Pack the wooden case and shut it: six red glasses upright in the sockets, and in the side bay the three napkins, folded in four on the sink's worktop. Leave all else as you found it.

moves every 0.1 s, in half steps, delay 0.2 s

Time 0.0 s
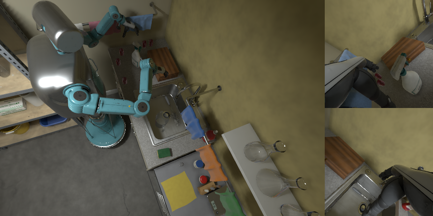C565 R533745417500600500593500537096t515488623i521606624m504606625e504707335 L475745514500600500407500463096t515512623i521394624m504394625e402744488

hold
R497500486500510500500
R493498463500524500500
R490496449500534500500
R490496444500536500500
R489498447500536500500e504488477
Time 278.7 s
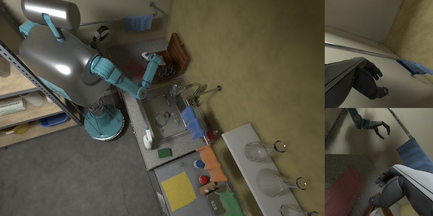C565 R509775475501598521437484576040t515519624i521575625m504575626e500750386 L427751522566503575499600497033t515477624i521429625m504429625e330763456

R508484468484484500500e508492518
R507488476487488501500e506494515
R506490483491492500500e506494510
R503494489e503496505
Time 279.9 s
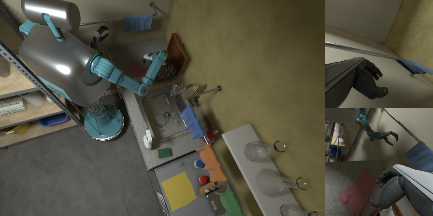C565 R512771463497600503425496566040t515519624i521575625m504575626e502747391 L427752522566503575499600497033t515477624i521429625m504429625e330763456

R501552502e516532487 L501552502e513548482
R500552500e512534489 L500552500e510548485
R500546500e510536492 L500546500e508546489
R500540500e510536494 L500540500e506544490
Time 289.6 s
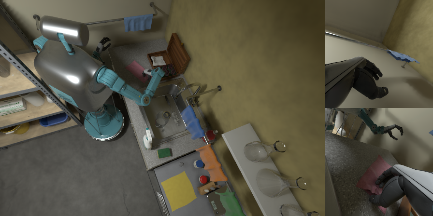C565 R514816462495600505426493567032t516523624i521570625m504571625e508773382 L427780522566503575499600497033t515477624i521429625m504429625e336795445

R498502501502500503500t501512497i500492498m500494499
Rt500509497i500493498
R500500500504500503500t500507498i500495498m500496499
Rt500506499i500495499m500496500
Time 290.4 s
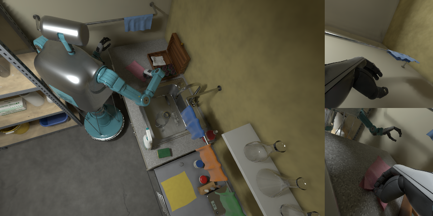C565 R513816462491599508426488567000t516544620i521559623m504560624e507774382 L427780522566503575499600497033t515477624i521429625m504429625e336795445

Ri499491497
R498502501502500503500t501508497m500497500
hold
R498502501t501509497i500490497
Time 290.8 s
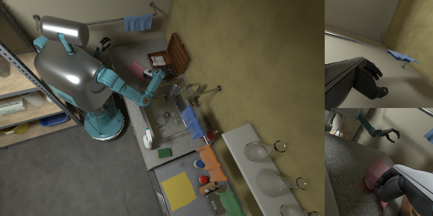C565 R513816462489599510427485566000t516544621i521558624m504557623e506774382 L427780522566503575499600497033t515477624i521429625m504429625e336795445

hold
Rm500497499
Rt502510496i499489496
hold
hold
Rm501497499
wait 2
R500498500t502511496
R500494500499500498500
R498490501498500497500
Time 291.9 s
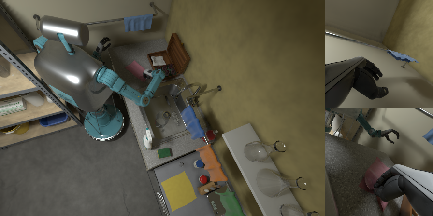C565 R513816463488599511427484566000t515544621i521558625m504556624e506774382 L427780522566503575499600497033t515477624i521429625m504429625e336795445

R497486502498500497500
R497480504498500497500i499488496m500497499
R497478504496500497500
R496478505496500497500
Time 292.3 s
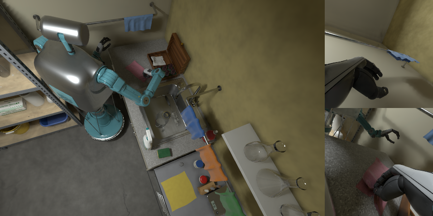C565 R512814463490599510427486566000t516545622i521558625m505555624e507774382 L427780522566503575499600497033t515477624i521429625m504429625e336795445

R494482506498500497500t502512495m500496498
R496490505
R498496501
hold
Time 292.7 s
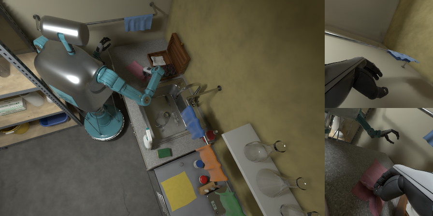C565 R511810464492599508426489567000t515544622i520557625m504555624e508773382 L427780522566503575499600497033t515477624i521429625m504429625e336795445

hold
R502502499497500499500i500488495
R504508495
R510512492496500497500
R510516490495500496500m500499500
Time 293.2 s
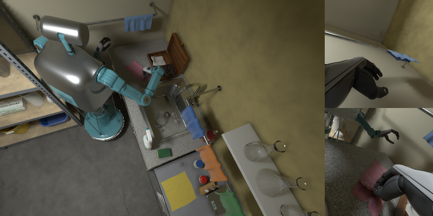C565 R511810464492599507426490567000t515544622i521557625m504554623e508772382 L427780522566503575499600497033t515477624i521429625m504429625e336795445

R510518490495500496500
R510514492496500497500t501503499i499495498m500506502
R507508496498500497500t500486502i500509500m500516502
R503504498t500474503i500518501m500517502
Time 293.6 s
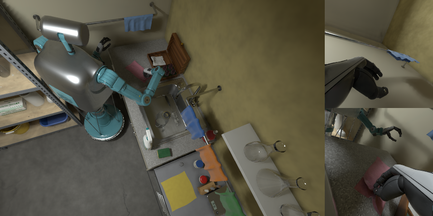C565 R513813462495600504426493567000t516544622i521557625m504552623e508772382 L427780522566503575499600497033t515477624i521429625m504429625e336795445

R501500497t500473502i500519501m500518501
R500496500t499482501m500512501
R498494501t499493500
R497490502t500498500i500501500m500503500
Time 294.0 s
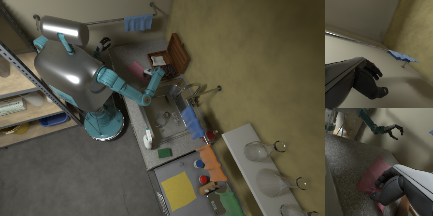C565 R514814461496600503426495567031t516524625i521572626m504569625e509772381 L427780522566503575499600497033t515477624i521429625m504429625e336795445

R495488503
R492486502
R489488501
R488488500
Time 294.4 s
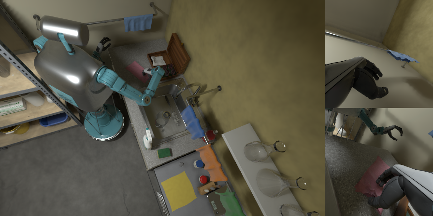C565 R514812461496600503426495567044t515517624i521577626m504576625e509772382 L427780522566503575499600497033t515477624i521429625m504429625e336795445

R487488501
R488490502
R488492502
R492494502
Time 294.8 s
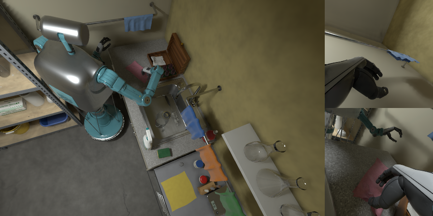C565 R511809461496600503426495567044t515517624i521577626m504576625e509771381 L427780522566503575499600497033t515477624i521429625m504429625e336795445

R494498501
hold
R498500501
hold
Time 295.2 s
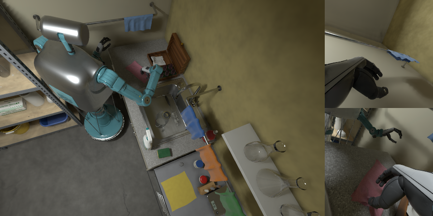C565 R509808462496600503426495567044t515517624i521577626m504576625e509771381 L427780522566503575499600497033t515477624i521429625m504429625e336795445

hold
R503506498
R508512498499500498500
R508518498
R503522501
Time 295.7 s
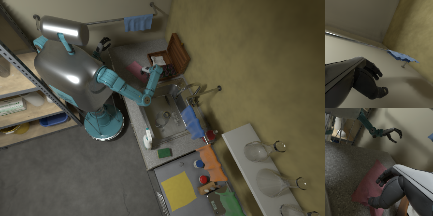C565 R510809462496600503426495567044t515517624i521577626m504576625e509772381 L427780522566503575499600497033t515477624i521429625m504429625e336795445

R500524500
R500522500
R500518500
R499514498
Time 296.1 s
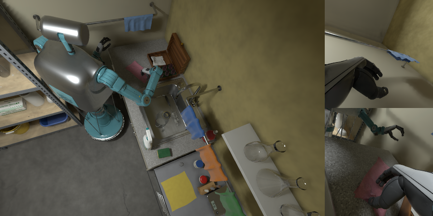C565 R511813462497600503426496567044t515517624i521577626m504576625e508772381 L427780522566503575499600497033t515477624i521429625m504429625e336795445

R499510498
R500506500
R500506500
Rt500502500i500498500m500498500
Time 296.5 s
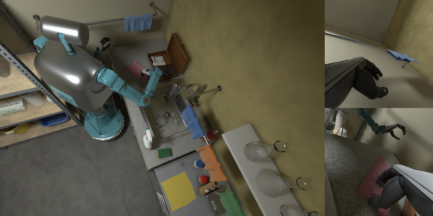C565 R510816462497600503426496567044t515517624i521577626m504576625e507773381 L427780522566503575499600497033t515477624i521429625m504429625e336795445

R498506501t500508499i500494499
Rt501515497i500490498m500495499
R497506504t501522495i500487497m500494498
R496504505t501519496i500489498m500494499
R495502503501500502500t501513497i500492498m500494499
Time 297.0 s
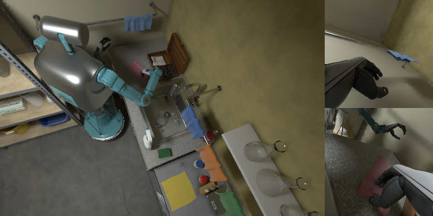C565 R510816462498600502426497567032t516524623i521569624m504573625e507773381 L427780522566503575499600497033t515477624i521429625m504429625e336795445

R497500502501500502500t500507499i500494499m500495500
R498500501501500502500m500495500
R499500503501500502500i500497500m500496500
R499500503t500500501i500499501
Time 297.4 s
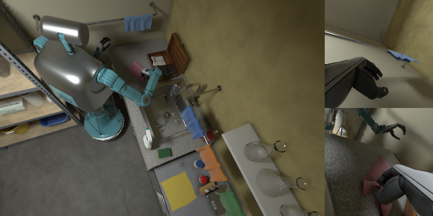C565 R509817462496600503426495567006t517541620i521558622m504565624e507774382 L427780522566503575499600497033t515477624i521429625m504429625e336795445

R497500504501500502500t500499501m500498500
Rt500497502i500501501
R498500501t500499501i500500501
R498500501503500501500t500501500i500499500m500498500
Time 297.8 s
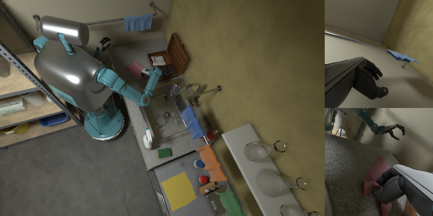C565 R509816463495600503426494567005t516540621i521558623m504563624e507774382 L427780522566503575499600497033t515477624i521429625m504429625e336795445

R497502502t500504499i500497499m500497500
R497502502501500502500t501510497i499493498m500495499
R497500502501500502500
R499500503501500502500t501509497i499493498m500497499
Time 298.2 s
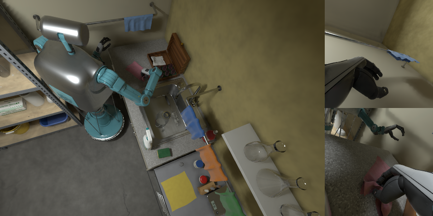C565 R509816463495600505426493567003t516541621i521557623m504560624e506774382 L427780522566503575499600497033t515477624i521429625m504429625e336795445

R499502503502500503500t501509497i500492498m500497500
R497502502502500503500i500492497
R497502502504500503500t502510497i500491497
Rt502511496m500497499
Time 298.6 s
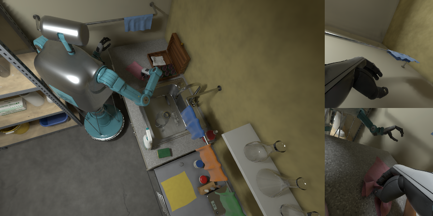C565 R508816464493600506426491567000t515543621i521556624m504557623e506774382 L427780522566503575499600497033t515477624i521429625m504429625e336795445

R498502501i500491497
R497502502i499490497
hold
R498502501t501512495i499490496m500497499
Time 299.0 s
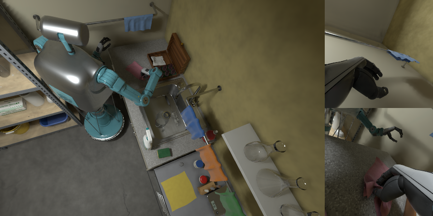C565 R508816464492599507426489567000t516543622i521556624m504556623e506775382 L427780522566503575499600497033t515477624i521429625m504429625e336795445

Ri500490496
hold
hold
Ri499490496
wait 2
R501498502
R501494502
R501490502497500499500
R498484501496500497500
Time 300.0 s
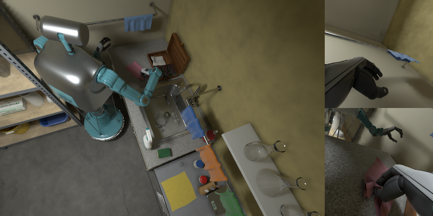C565 R507816464492599507426489567000t515543622i521555624m504555623e506775382 L427780522566503575499600497033t515477624i521429625m504429625e336795445

R497480504494500494500
R496478505494500494500
R494478506494500494500
R492480507493500492500
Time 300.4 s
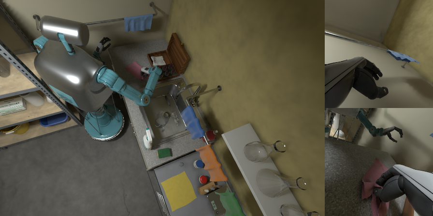C565 R507813465494600505426493567000t515543622i521555624m504555623e507774383 L427780522566503575499600497033t515477624i521429625m504429625e336795445

R491482509
R492486507498500497500
R495492503
R498496501499500498500
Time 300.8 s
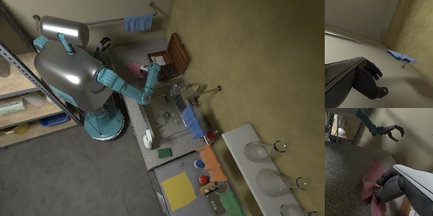C565 R506809466499600501426499567000t515543622i521555624m504555623e508772385 L427780522566503575499600497033t515477624i521429625m504429625e336795445

hold
hold
R497492504501500502500
R493484508502500503500
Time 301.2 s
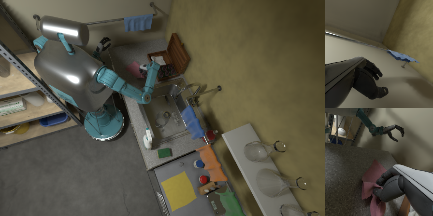C565 R505808466500600500426500567000t515543622i521555624m504555623e509772386 L427780522566503575499600497033t515477624i521429625m504429625e336795445

R487474514503500505500
R483468519505500504500
R480462522506500506500
R479458523506500506500
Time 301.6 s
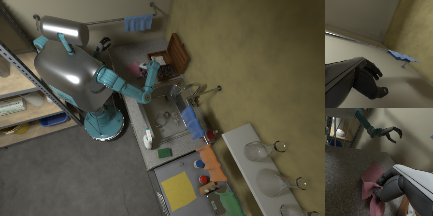C565 R504805468498600501426498567000t515543622i521555624m504555623e509772387 L427780522566503575499600497033t515477624i521429625m504429625e336795445

R477458524507500508500
R473458526508500510500e493506524
R472460524508500510500
R471460525509500509500
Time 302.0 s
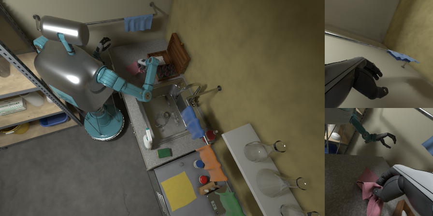C565 R499796473494600505426492567000t515543622i521555624m504555623e509772391 L427780522566503575499600497033t515477624i521429625m504429625e336795445

R471462525509500509500
R472462527509500511500
R469466526509500511500
R469466526510500510500
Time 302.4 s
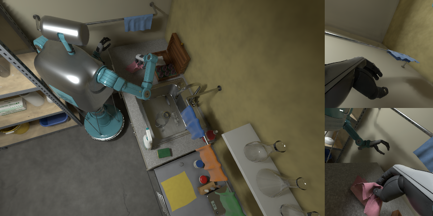C565 R493788479487598512427483566000t515543622i521555624m504554623e508773396 L427780522566503575499600497033t515477624i521429625m504429625e336795445

R469470526509500509500
R472472527508500510500
R476476523507500508500
R480482518507500508500
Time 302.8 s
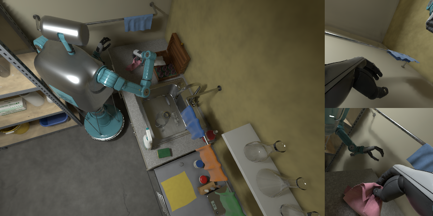C565 R486780485480596518429473565000t515543622i521555624m504554623e506773401 L427780522566503575499600497033t515477624i521429625m504429625e336795445

R484486513
R489490509504500503500
R494494506
R498498501501500502500
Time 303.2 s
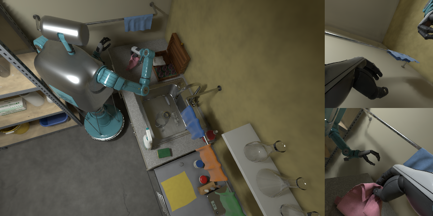C565 R481776489475594522430467563000t515543622i521555624m504554623e504774405 L427780522566503575499600497033t515477624i521429625m504429625e336795445

hold
hold
hold
hold
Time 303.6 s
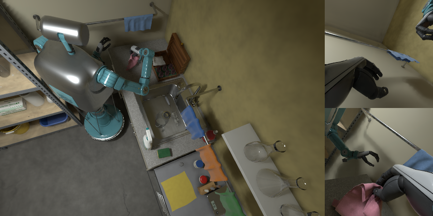C565 R480775490474594523430466563000t515543622i521555624m504554623e504774405 L427780522566503575499600497033t515477624i521429625m504429625e336795445

R498494501
R497488502504500503500
R497482502505500504500
R497480502506500506500
R497478502506500506500
R497480502507500508500
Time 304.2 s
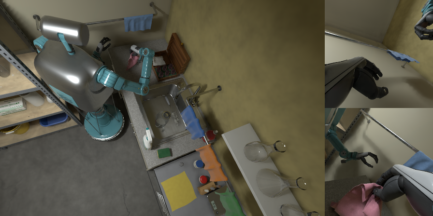C565 R480773490473593524431463562000t515543622i521555624m504554623e504774406 L427780522566503575499600497033t515477624i521429625m504429625e336795445

R497484504506500506500
R499490503505500504500
hold
hold
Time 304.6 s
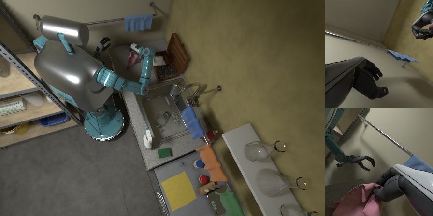C565 R479769490468591528433458561000t515543622i521555624m504554623e504774406 L427780522566503575499600497033t515477624i521429625m504429625e336795445

hold
hold
hold
hold
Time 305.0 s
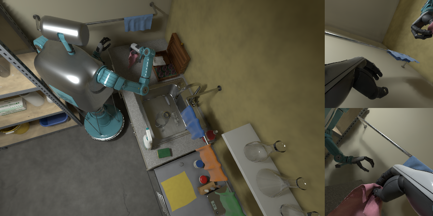C565 R479768491468590529433456560000t515543622i521555624m504554623e503774406 L427780522566503575499600497033t515477624i521429625m504429625e336795445

hold
R497494502501500502500
R495488503502500503500
R493484504502500503500
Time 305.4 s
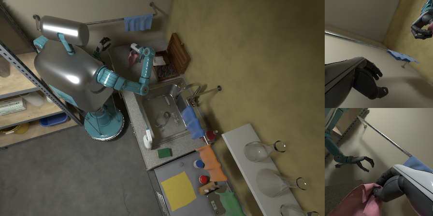C565 R479768491468590529433456560000t515543622i521555624m504554623e503774406 L427780522566503575499600497033t515477624i521429625m504429625e336795445

R493482504504500503500
R494484506505500504500
R494486506
R497490504
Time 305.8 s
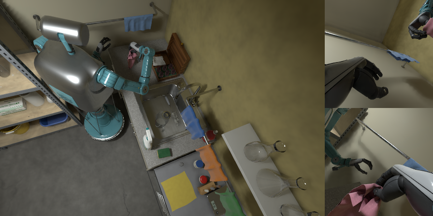C565 R477765492465588531434453559000t515543622i521555624m504554623e503774407 L427780522566503575499600497033t515477624i521429625m504429625e336795445

R498494501501500502500
hold
R500500500
hold
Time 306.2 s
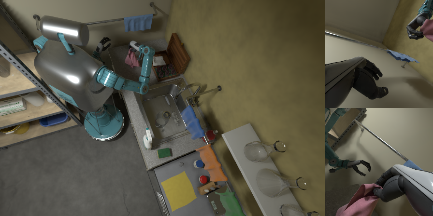C565 R477763492464587532435451559000t515543622i521555624m504554623e503774408 L427780522566503575499600497033t515477624i521429625m504429625e336795445

hold
hold
hold
hold
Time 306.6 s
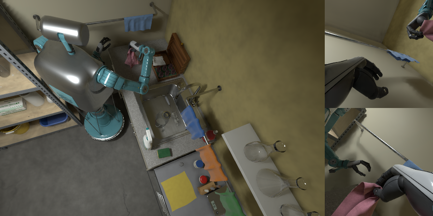C565 R477763492464587532435451559000t515543622i521555624m504554623e503774408 L427780522566503575499600497033t515477624i521429625m504429625e336795445

hold
hold
hold
hold
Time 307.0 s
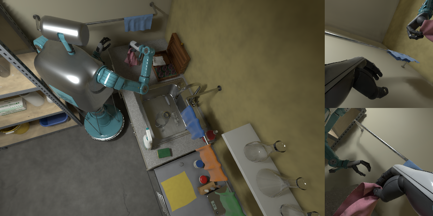C565 R477763492464587532435451559000t515543622i521555624m504554623e503774408 L427780522566503575499600497033t515477624i521429625m504429625e336795445

hold
hold
hold
hold
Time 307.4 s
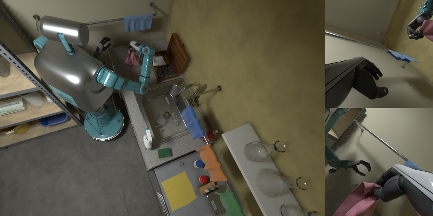C565 R477763492464587532435451559000t515543622i521555624m504554623e503774408 L427780522566503575499600497033t515477624i521429625m504429625e336795445

hold
hold
hold
hold
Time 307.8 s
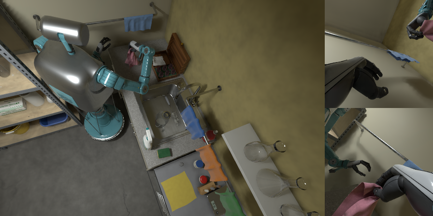C565 R477763492464587532435451559000t515543622i521555624m504554623e503774408 L427780522566503575499600497033t515477624i521429625m504429625e336795445

hold
hold
hold
hold
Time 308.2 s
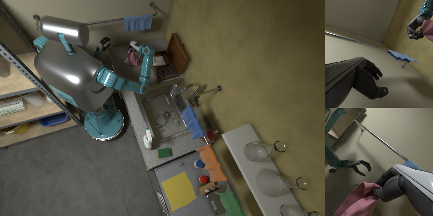C565 R477763492464587532435451559000t515543622i521555624m504554623e503774408 L427780522566503575499600497033t515477624i521429625m504429625e336795445

hold
hold
hold
hold
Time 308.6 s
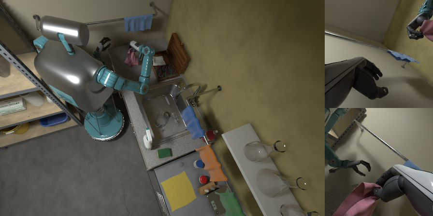C565 R477763492464587532435451559000t515543622i521555624m504554623e503774408 L427780522566503575499600497033t515477624i521429625m504429625e336795445

hold
hold
hold
hold
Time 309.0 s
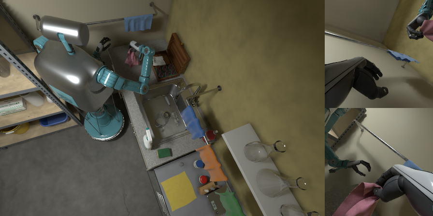C565 R477763492464587532435451559000t515543622i521555624m504554623e503774408 L427780522566503575499600497033t515477624i521429625m504429625e336795445

hold
hold
hold
hold
